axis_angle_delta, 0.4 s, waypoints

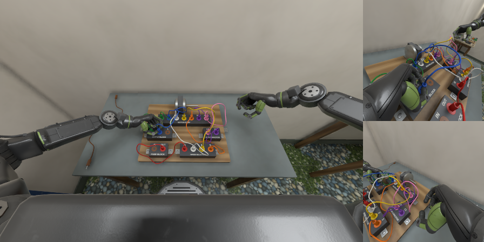R 429 -263 151, -25 54 -80, 91 40 -1, 12, tips 17 28 106, 17 66 108, 6 44 74, -10 41 66, -21 39 60. L 387 106 58, -39 -67 -63, -86 50 0, 1, tips 17 -35 107, 18 -58 109, 7 -45 64, -10 -43 57, -22 -41 51. Base. Head 0 56. Camera 93 -1 587, 56 0 -83, 0 -100 0

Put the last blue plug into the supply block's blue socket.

right position: 0.0 0.0 0.0; rotation: -0.11 -0.51 -0.85 0.2; gripper: 1.2; thumb: -0.1 -0.1 0.0; index: -0.1 0.0 0.0; middle: 0.0 0.0 0.0; ring: 0.0 0.0 0.0; little: 0.0 0.0 0.0
left position: 0.0 0.0 0.0; gripper: 1.1; thumb: 0.1 0.6 0.1; index: -0.1 -0.8 -0.1; middle: -0.1 0.1 0.8; ring: 0.0 0.1 0.7; little: 0.1 0.2 0.7
base: 0.0 0.0 0.0
head: 0.0 -0.2
